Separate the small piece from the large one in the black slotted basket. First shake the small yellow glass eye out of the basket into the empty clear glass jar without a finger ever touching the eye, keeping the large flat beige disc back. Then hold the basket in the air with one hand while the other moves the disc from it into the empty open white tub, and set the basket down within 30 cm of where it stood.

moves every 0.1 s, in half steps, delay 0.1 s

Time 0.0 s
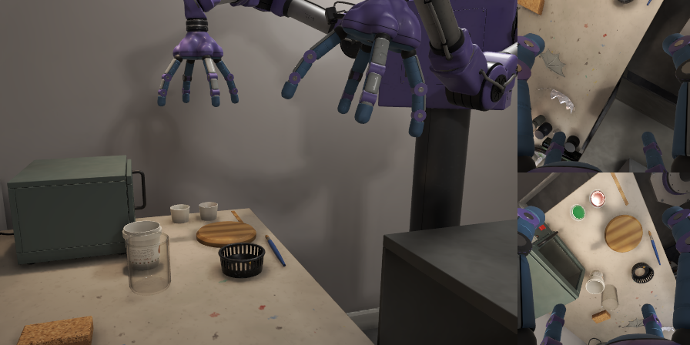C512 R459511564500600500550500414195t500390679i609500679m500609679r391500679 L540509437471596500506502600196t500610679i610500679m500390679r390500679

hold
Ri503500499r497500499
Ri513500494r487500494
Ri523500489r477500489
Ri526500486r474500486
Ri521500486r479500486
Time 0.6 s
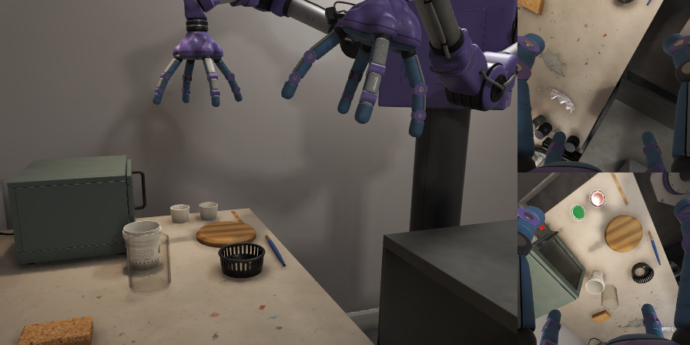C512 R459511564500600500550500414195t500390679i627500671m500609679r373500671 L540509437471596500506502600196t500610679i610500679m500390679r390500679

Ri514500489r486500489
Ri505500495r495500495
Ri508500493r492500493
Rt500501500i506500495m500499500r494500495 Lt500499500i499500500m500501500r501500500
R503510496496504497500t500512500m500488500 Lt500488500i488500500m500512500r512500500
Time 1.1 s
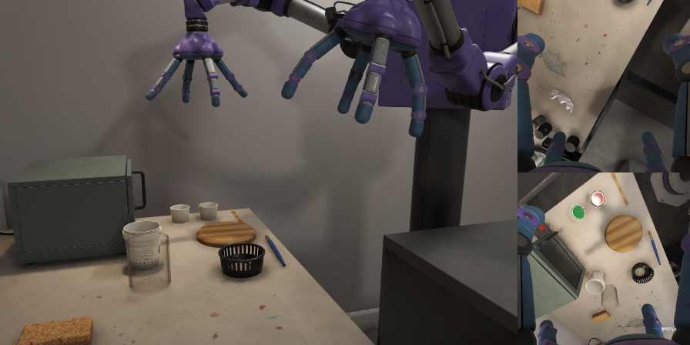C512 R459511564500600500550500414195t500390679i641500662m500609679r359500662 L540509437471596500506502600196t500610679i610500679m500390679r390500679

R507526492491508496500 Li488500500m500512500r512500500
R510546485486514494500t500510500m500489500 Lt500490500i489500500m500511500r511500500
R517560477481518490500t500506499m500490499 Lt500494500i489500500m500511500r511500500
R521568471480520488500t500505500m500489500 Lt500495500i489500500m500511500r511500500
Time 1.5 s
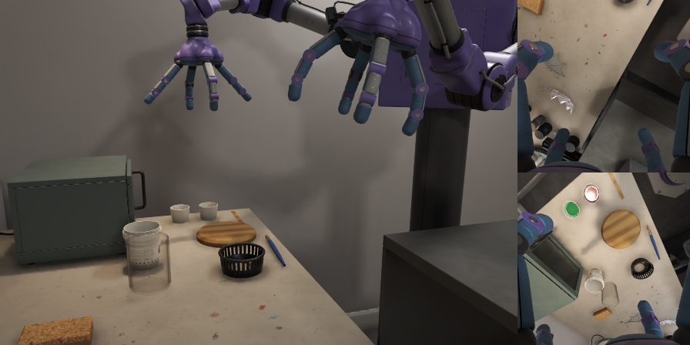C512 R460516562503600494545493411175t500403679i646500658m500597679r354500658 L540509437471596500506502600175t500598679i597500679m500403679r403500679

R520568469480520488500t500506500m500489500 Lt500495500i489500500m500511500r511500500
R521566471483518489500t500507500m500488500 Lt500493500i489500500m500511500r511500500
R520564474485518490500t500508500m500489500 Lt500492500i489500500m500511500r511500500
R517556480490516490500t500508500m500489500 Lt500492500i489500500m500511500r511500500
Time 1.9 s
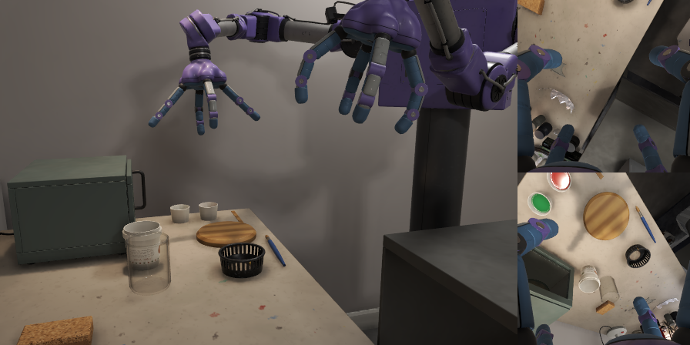C512 R465531555510597479530477408153t500410679i646500658m500583679r354500658 L540509437471596500506502600154t500590679i584500679m500416679r416500679

R513548482491512491500t500508500m500488500 Lt500491500i496500500m500504500r504500500
R512542485494512492500t500508500m500488500 Lt500491500i495500500m500505500r505500500
R513546482494514492500t500508500m500488500 Lt500491500i496500500m500504500r504500500
R516556478493516490500t500508500m500488500 Lt500503500i499500500m500501500r501500500
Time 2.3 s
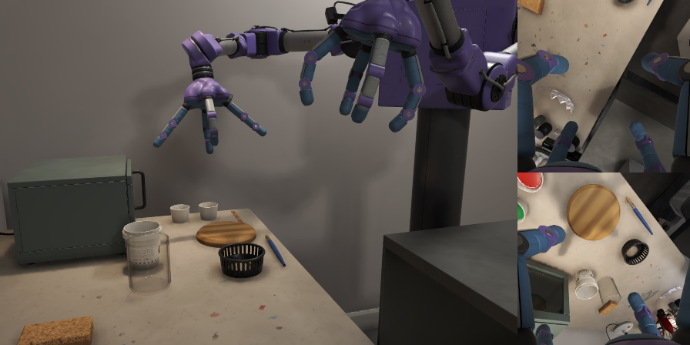C512 R468542551514595471518469407128t500421679i646500658m500569679r354500658 L540509437471596500506502600134t500579679i575500679m500425679r425500679

R519564472492518489500t500508500m500488500 Lt500494500i486500499m500514499r514500499
R522570461491522487500t500511500m500488500 Lt500496500i498500500m500502500r502500500
R521566459492522489500t500512500m500487500 Lt500496500
R516556458493522490500t500512500m500487500 Lt500498499
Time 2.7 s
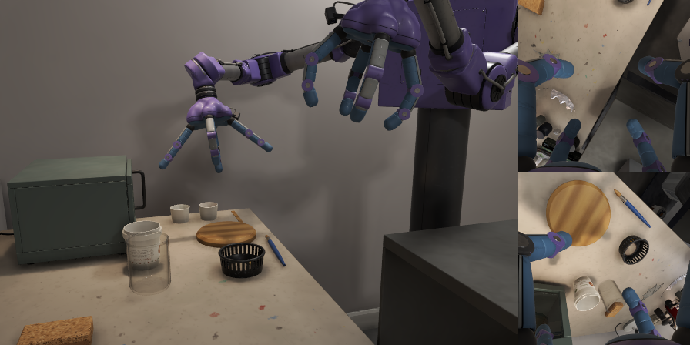C512 R472555545517591463502462408103t500432679i646500658m500555679r354500658 L540509437471596500506502600119t500573679i566500679m500434679r434500679

R511550453495522491500t500512500m500487500
R508542446496520493500t500512500m500487500 Lt500499500
R506538443499520494500t500512500m500489500
R502536440502520495500t500512500m500494500
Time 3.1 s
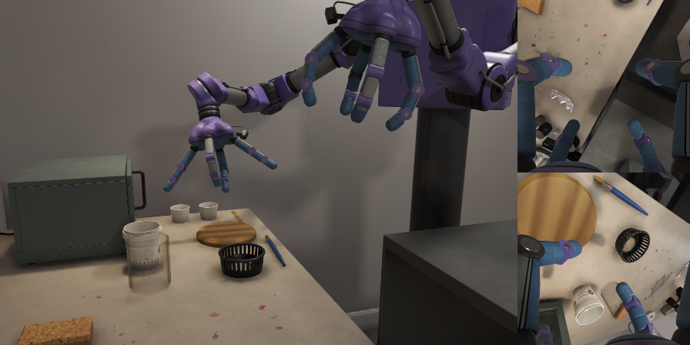C512 R475566534518588456485459410072t500448679i646500658m500539679r354500658 L540509437471596500506502600121t500571679i570500679m500430679r430500679

R500534436504520495500t500513500m500496500
R499534435509520495500t500513500
R502532431512520496500t500503498i499500501m500492497r501500501
R505528425514520497500t500509495i496500503m500483492r504500503
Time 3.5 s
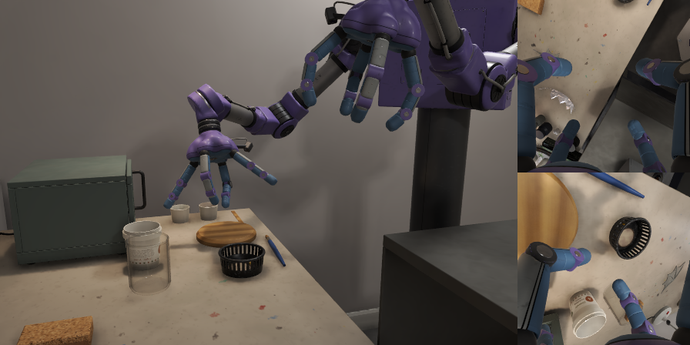C512 R475573521516589457470463412048t500464679i646500658m500532679r354500658 L540509437471596500506502600122t500571679i570500679m500430679r430500679

R508524421518520500500t500502500i500500499m500501500r500500499
R511522417523518501500i502500498r499500498
R515522417528518501500m500510504
R519522420531518504500r498500499
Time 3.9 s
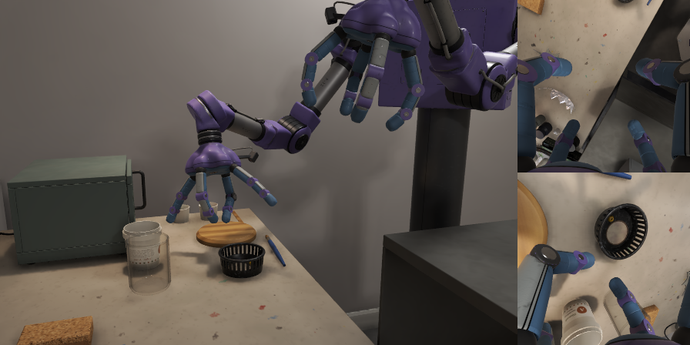C512 R476579504513593467456475413039t500468678i645500658m500527677r356500658 L540509437472596500506502600122t500571679i570500679m500430679r430500679

R523524431535518506500r500500501
R526528443538518507500r500500501
R527528456534514509500
R523522472530508509500
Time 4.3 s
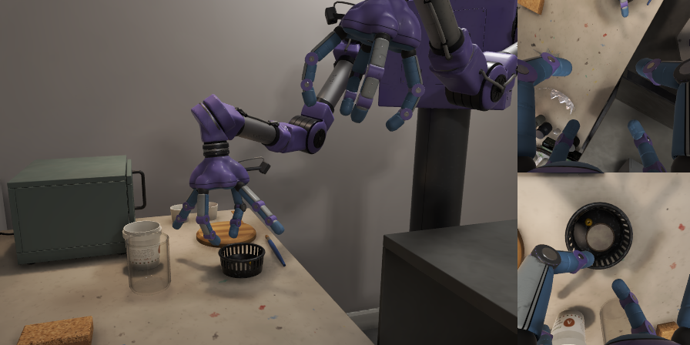C512 R481585489508599490445496416044t500468679i647500657m500532679r354500657 L540509437472596500506502600122t500571679i570500679m500430679r430500679

R514512488520504508500
R505504497
hold
Rr498500498
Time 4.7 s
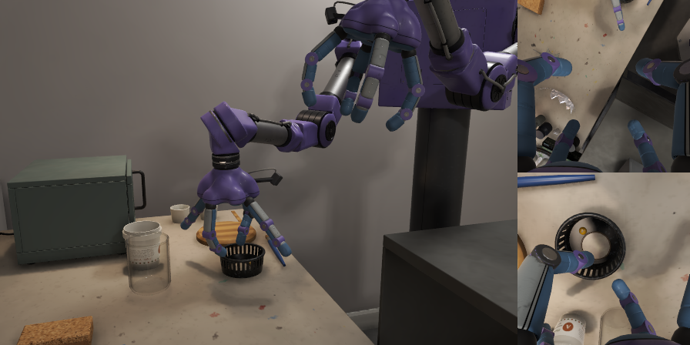C512 R485588486503600505442506419044t500468679i647500657m500532679r355500659 L540509437471596500506502600122t500571679i570500679m500430679r430500679

hold
R498504496
R498512492497502499500
R500522491
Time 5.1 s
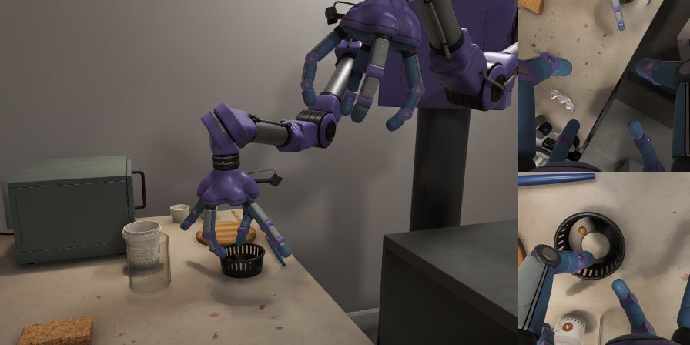C512 R485589485503600504442505419044t500468679i647500657m500532679r356500659 L540509437471596500506502600122t500571679i570500679m500430679r430500679

R500534496500500500500
R499540498
R500540500
R501532502
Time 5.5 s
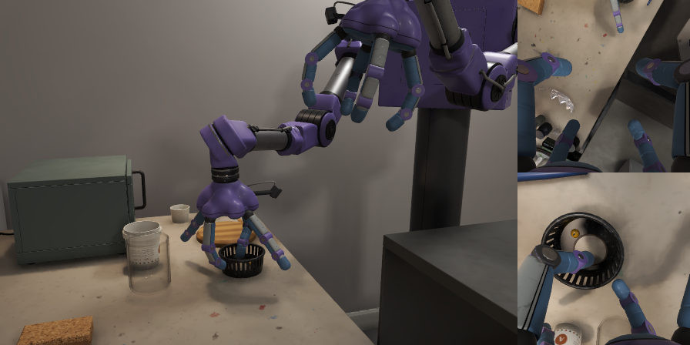C512 R484596484504600504442505419044t500468679i647500657m500532679r356500659 L540509437471596500506502600122t500571679i570500679m500430679r430500679

R500524500
R500520500
R500516500
R502510499
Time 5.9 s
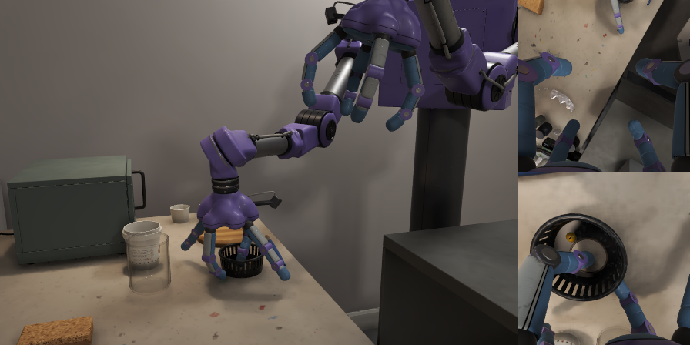C512 R484601485503600504442505419044t500468678i647500657m500532679r356500659 L540509437471596500506502600122t500571679i570500679m500430679r430500679

hold
hold
R501508502m500499500r498500498
R500508500t500503501m500495500
R499508498500500500500
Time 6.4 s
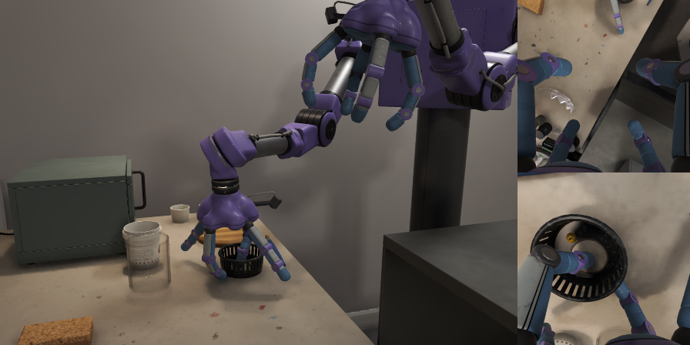C512 R484601484504600504442506419043t500469678i647500657m500531679r356500660 L540509437471596500506502600122t500571679i570500679m500430679r430500679

R499508498t500503501m500495500
R499508498502500499500t500504501m500495500
R499508498t500504501m500495500
R498508496502500499500t500504500m500495500
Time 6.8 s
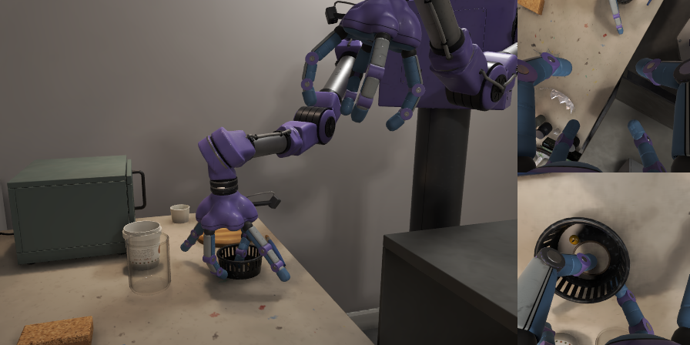C512 R484601484505600506442508419031t500474679i647500657m500525679r357500660 L541509437471596500506502600122t500571679i570500679m500430679r430500679

R497510499504500498500t500505500m500499500
R497510499503500496500t500505500m500500499
R500508500503502496500t500503501
R499506498504502498500t500502501
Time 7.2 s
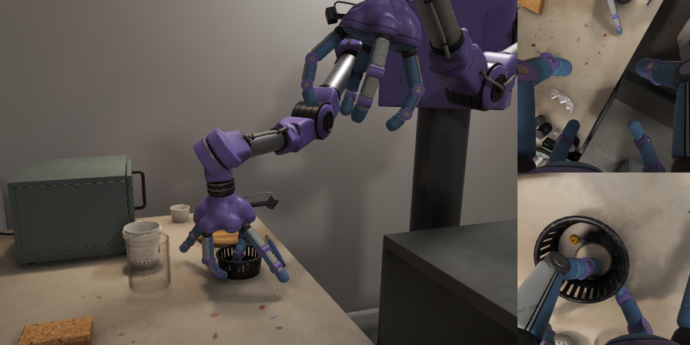C512 R484601483507599509442511419022t500482678i647500657m500524679r357500660 L541509437471596500506502600122t500571679i570500679m500430679r430500679

R499506498504500498500t500502501
R499508498504500498500t500503501
R497508499504500495500t500503501
R496508497504500495500t500504501
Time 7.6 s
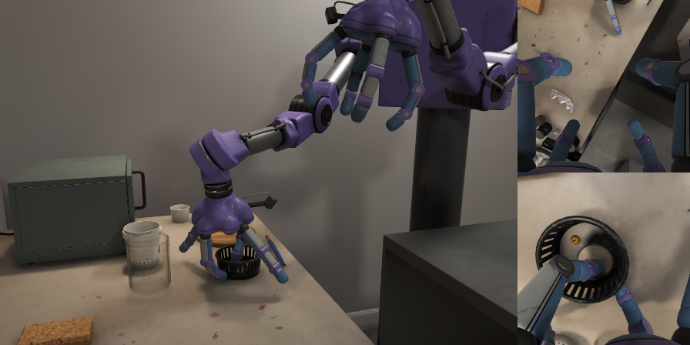C512 R483601483509599512442515420020t500485678i647500657m500524679r357500660 L541509437471596500506502600122t500571679i570500679m500430679r430500679

R496510497505500497500t500505500
R500510500505500497500t500505500
R501512502t500506499
R502514504t500504498i499500501m500496498
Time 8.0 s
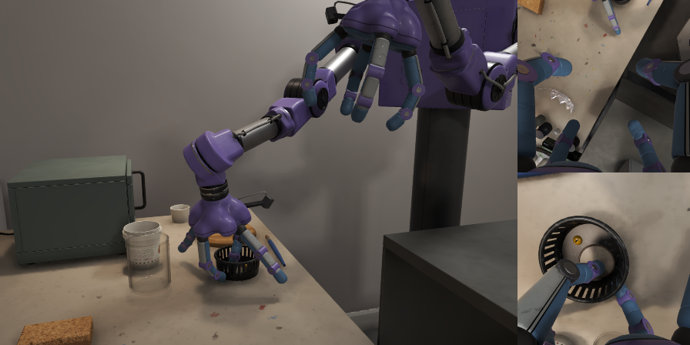C512 R483601482512598516442520421016t500490679i647500657m500525679r357500660 L541509437471596500506502600122t500571679i570500679m500430679r430500679

Rt500509494i495500504m500483492r500500499
R503512505t500517487i493500506m500470482r503500503
Rt500523482i492500506m500462473r506500505
Rt500516487i492500506m500468477r507500505
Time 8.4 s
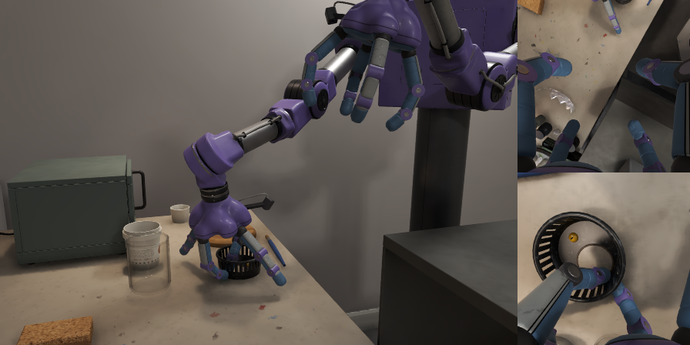C512 R483602483512598516442520421000t500500673i641500661m500517675r360500663 L540509437471596500506502600122t500571679i570500679m500430679r430500679

Ri492500506r508500506
Ri492500505r507500505
Ri492500505r507500505
R498496501i492500505r504500503
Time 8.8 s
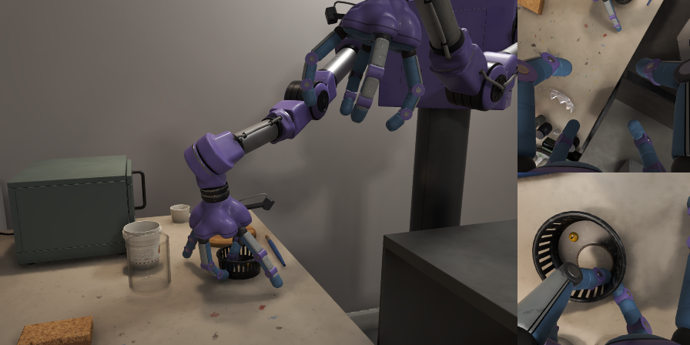C512 R483602483512598516442519421000t500500672i631500668m500517675r369500669 L540509437471596500506502600122t500571679i570500679m500430679r430500679

R496484502i492500505
R491464496497498504500t500515488i491500505r500500499
R485448488496494509500i491500504
R476436472491490521500
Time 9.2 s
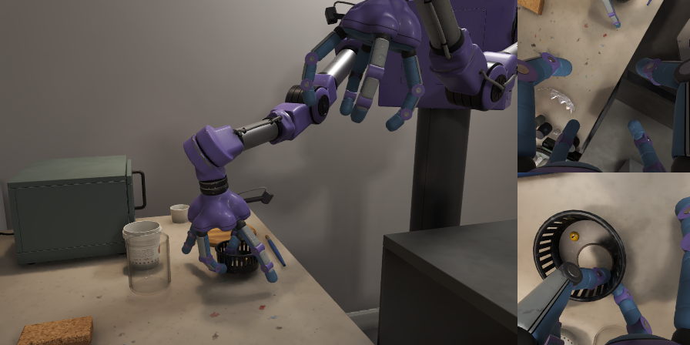C512 R482597482510598514443517420000t500500672i621500674m500516675r373500673 L540509437471596500506502600122t500571679i570500679m500430679r430500679

R467430459487490532500i496500502
R458426454480496535500
R452424453472502533500
R449424459466508525500
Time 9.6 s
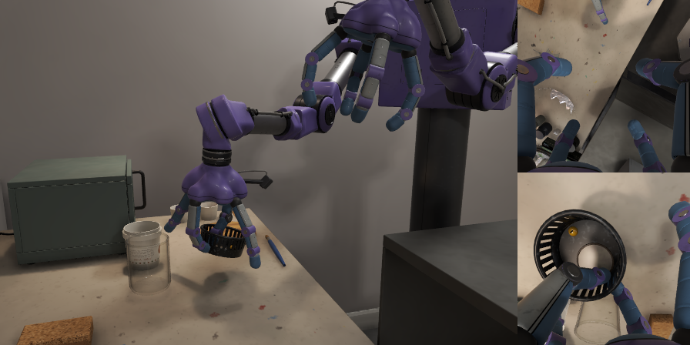C512 R473581473487599502445494416000t500500672i616500677m500516675r377500675 L540509437471596500506502600122t500571679i570500679m500430679r430500679

R445422461459508517500
R442424463455506513500
R437428467452502512500
R431436476454498515500
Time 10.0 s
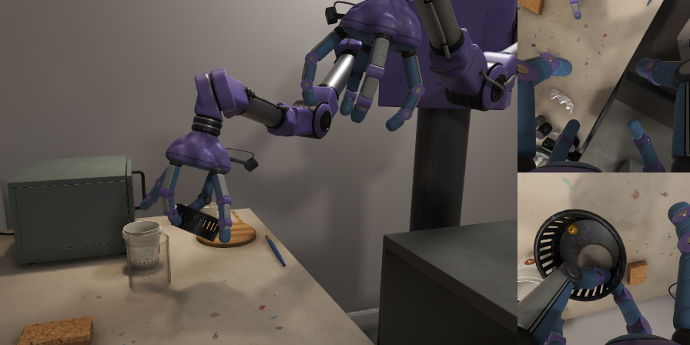C512 R461564464474593473444463426000t500500672i616500677m500516675r377500675 L540509437471596500506502600122t500571679i570500679m500430679r430500679

R421446488458498520500
R418462498461498525500
R420480506464498530500
R436496511472500528500
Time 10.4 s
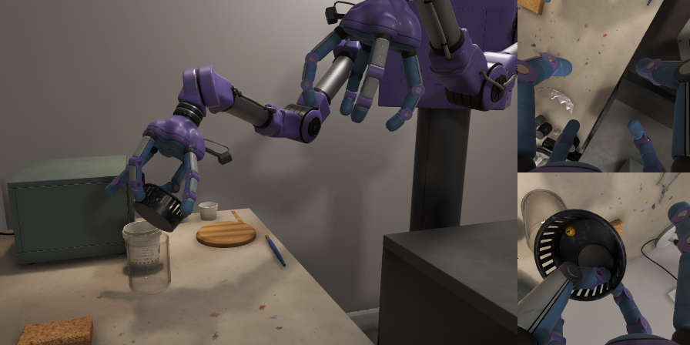C512 R443553461461576448453435440000t500500672i616500677m500516675r377500675 L540509437471596500506502600122t500571679i570500679m500430679r430500679

R456504512480500522500
R479504507489500513500
hold
R500502500
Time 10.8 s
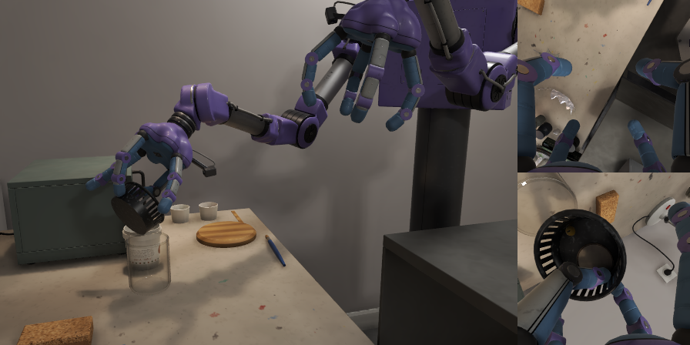C512 R435553462452563439463422449000t500500672i616500677m500516675r377500675 L540509437471596500506502600122t500571679i570500679m500430679r430500679

hold
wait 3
R499502498
hold
hold
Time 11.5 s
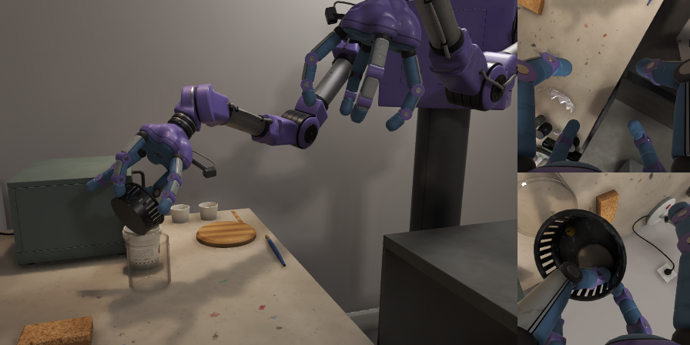C512 R435553462452563439463422449000t500500673i616500677m500516675r377500675 L540509437471596500506502600122t500571679i570500679m500430679r430500679

hold
R499500498497500506500
R498498496491498514500
R498502496481498519500
R499502498474500523500
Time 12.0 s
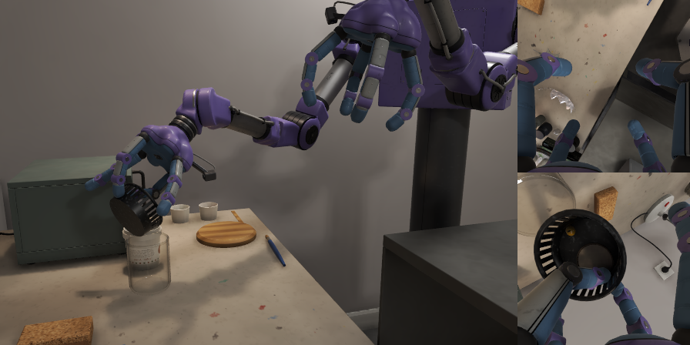C512 R435553461449559437467419451000t500500673i616500677m500516675r377500675 L540509437471596500506502600122t500571679i570500679m500430679r430500679

R503506505472500524500
R508502511469500523500
R514504518469498523500
R517504520469496523500
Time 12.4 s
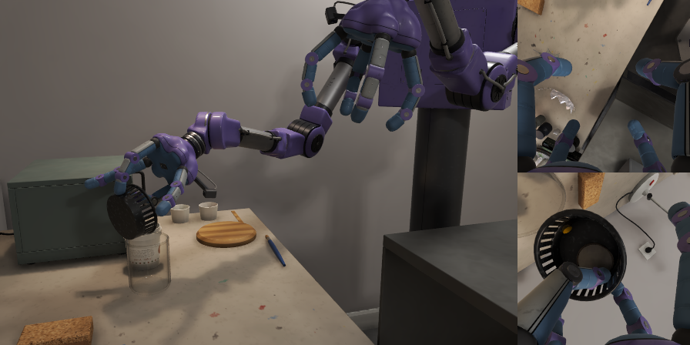C512 R435553462441536427481407469000t500500673i616500677m500516675r377500675 L540509437471596500506502600122t500571679i570500679m500430679r430500679

R518504525469496523500
R518502525469498523500
R518500525471498522500
R517502520473498521500
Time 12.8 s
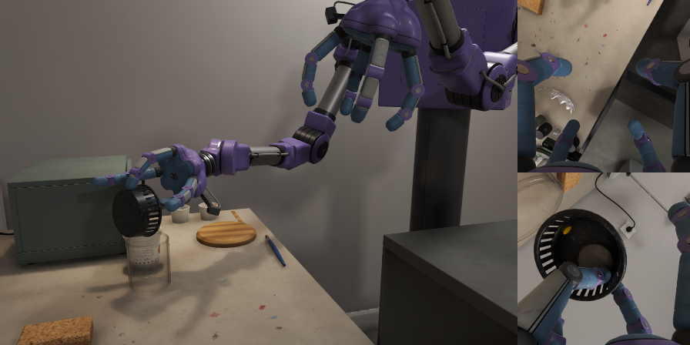C512 R438552466439509421498401490000t500500673i616500677m500516675r377500675 L540509437471596500506502600122t500571679i570500679m500430679r430500679

R517506520473500521500
R518508522471502522500
R517508523473504521500
R515508519475504518500
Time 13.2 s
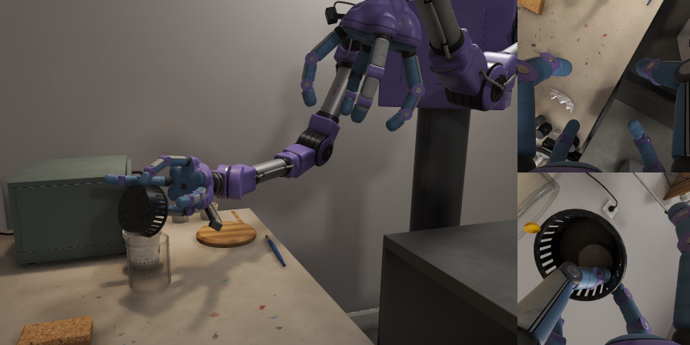C512 R442552471440483422514402510000t500500672i616500677m500516675r377500675 L540509437471596500506502600122t500571679i570500679m500430679r430500679

R506502508487502509500
R495494491504498498500
R496492493504498498500
R508502511491502505500
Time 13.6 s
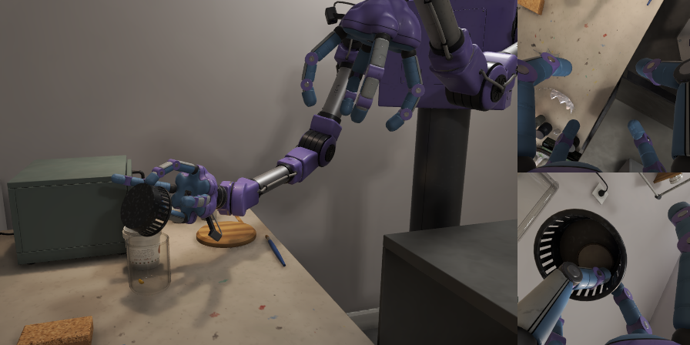C512 R444553473441473424521404518000t500500672i616500677m500516675r377500675 L540509437471596500506502600122t500571679i570500679m500430679r430500679

R508508511493502504500
R493498490507498496500
R492492489507498496500
R507502510493502504500
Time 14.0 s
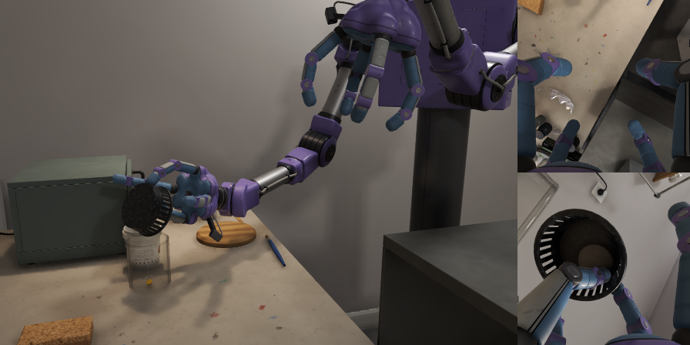C512 R444553473441472424521404519000t500500672i616500677m500516675r377500675 L540509437471596500506502600122t500571679i570500679m500430679r430500679

R515510519489504508500
R508506511
R501500502496500502500
R500500500
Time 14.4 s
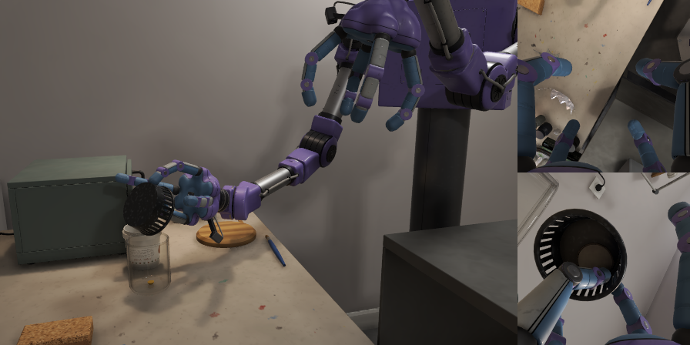C512 R446553475441467427525406523000t500500672i616500677m500516675r377500675 L540509437471596500506502600122t500571679i570500679m500430679r430500679

hold
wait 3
R500498500
hold
hold
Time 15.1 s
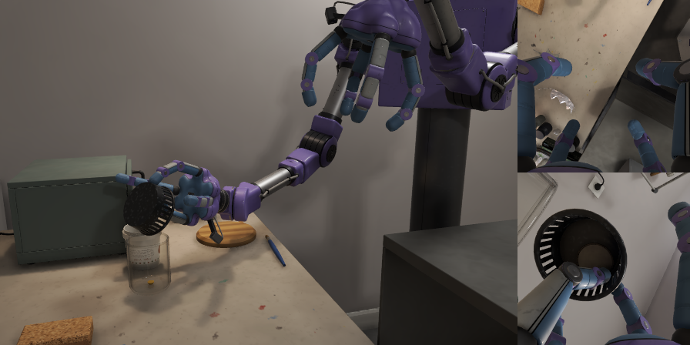C512 R446553475441466427525406524000t500500672i616500677m500516675r377500675 L540509437471596500506502600122t500571679i570500679m500430679r430500679

R501500502502500504500 L500500500501500502500
R503494505512500514500 L503506501508498511500
R506486508523498531500 L508512502517496523500
R512482510534496548500 L515514510528496535500
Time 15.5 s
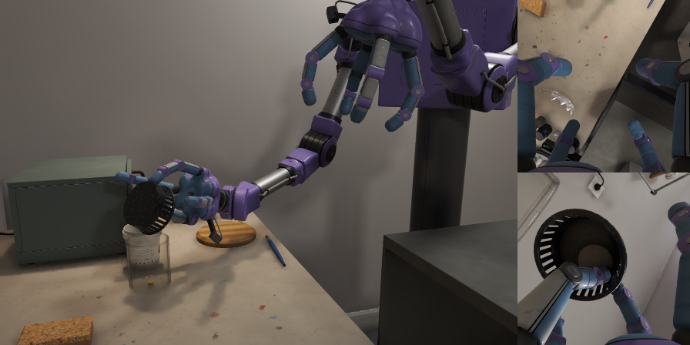C512 R446552475442466426529406520000t500500672i616500677m500516675r377500675 L540509437468595502505500600122t500571679i570500679m500430679r430500679

R514484513543494561500 L520512521534496543500
R517488516546494566500 L528510540535498545500
R519496519546496566500 L532506556536500542500
R520500521545494567500 L537504566535502536500
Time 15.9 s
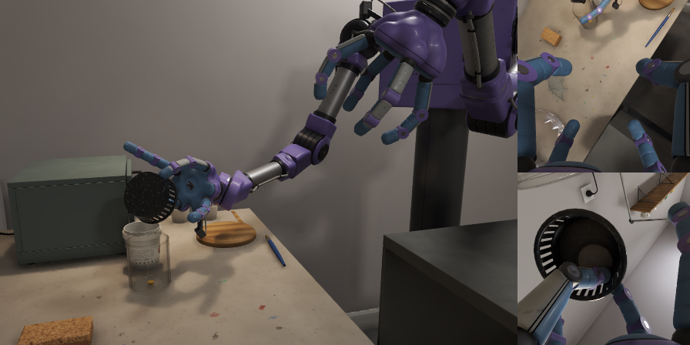C512 R450549478459470414565424495000t500500672i616500677m500516675r377500675 L544511443442579520505479598122t500571679i570500679m500430679r430500679

R523504522544492570500 L542504571532502531500
R530506523541488569500 L544504574529502525500
R542510523538484568500 L546502573529504521500
R560508523532476569500 L545502571527506517500
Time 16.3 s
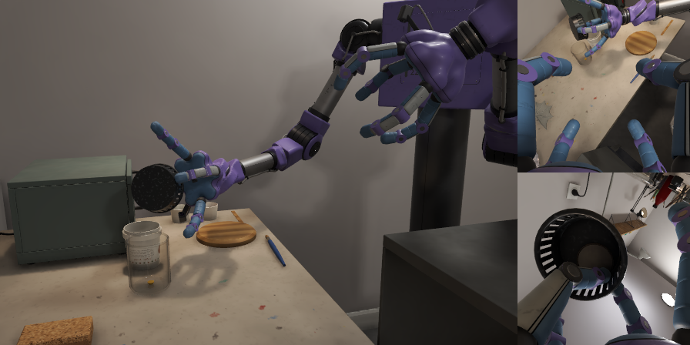C512 R456550482476484404594471481000t500500672i616500677m500516675r377500675 L552511458426557535512460591122t500571679i570500679m500430679r430500679

R580502523526466566500 L543502572528506515500
R599488520514460561500 L543500572528504515500
R613474517503454557500 L546500570527504513500
R619464516492452558500 L546498570526506511500
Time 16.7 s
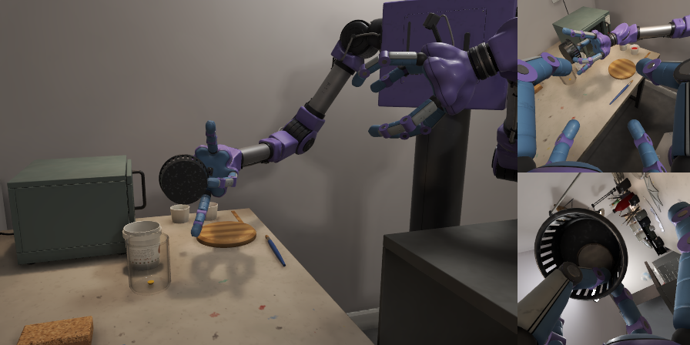C512 R473551487502497400598522501000t500500672i616500677m500516675r377500675 L561511474421540546520445581122t500571679i570500679m500430679r430500679

R619460516483454559500 L545498567525506509500
R622460517474456554500 L536498556520506508500
R624462520468456551500 L529498541516504505500
R622462526462458543500 L515500524
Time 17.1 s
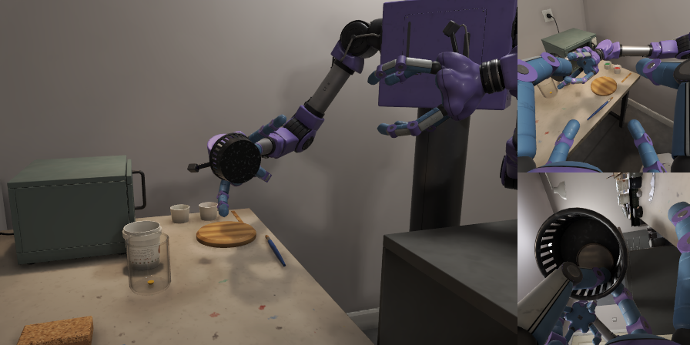C512 R500543490535496407574562525000t500500672i616500677m500516675r377500675 L571510488420526554526434570122t500571679i570500679m500430679r430500679

R621460528456462537500
R621460528451466531500
R621456527444470527500
R621454520439476521500
